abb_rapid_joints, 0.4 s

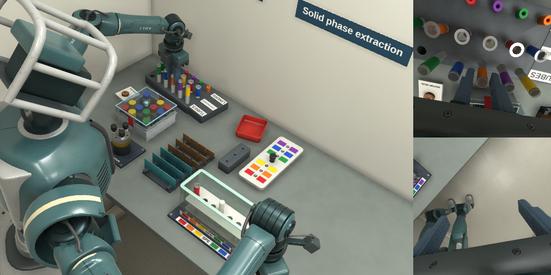R joints 104 77 -84 110 -80 107 -145, 381 -380 276, 0 0 -100, 0 -100 0, 110. L joints 94 68 -110 62 -81 76 17, 472 565 96, 0 0 -100, 41 -91 0, 26. Torso joints 443. Base. Camera 59 -855 1188, 27 68 -68, 95 -32 6
T_ROB_R: MoveAbsJ [103.9,77.0,-83.7,110.2,-80.1,107.5,-145.1], vmax, fine, tool0;
T_ROB_R: g_MoveTo 110.0;
T_ROB_L: MoveAbsJ [94.3,67.9,-110.2,62.1,-80.8,76.5,17.0], vmax, fine, tool0;
T_ROB_L: g_MoveTo 25.6;
Set_torso [442.7];
Set_base [0.0,0.0,0.0];

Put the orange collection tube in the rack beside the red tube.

T_ROB_L: MoveAbsJ [94.4,68.0,-110.2,62.1,-80.8,76.7,17.1], vmax, fine, tool0;
T_ROB_L: g_MoveTo 10.4;
Set_base [0.1,-0.1,0.0];
